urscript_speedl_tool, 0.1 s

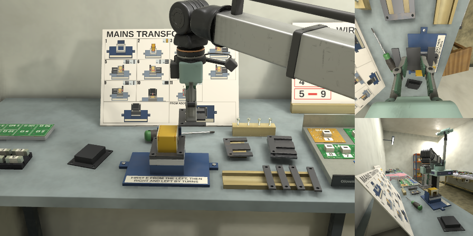R 27 372 854, 0 100 0, -2 0 -100, 31. Base. Camera 505, -1 41 91, 100 2 0

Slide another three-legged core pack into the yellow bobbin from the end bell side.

speedl(in_tool([-0.206, 0.056, -0.001, 0.01, 0.01, 0.08]), a=5)
rq_move(254)
set_base([0.000, 0.000, 0.00])
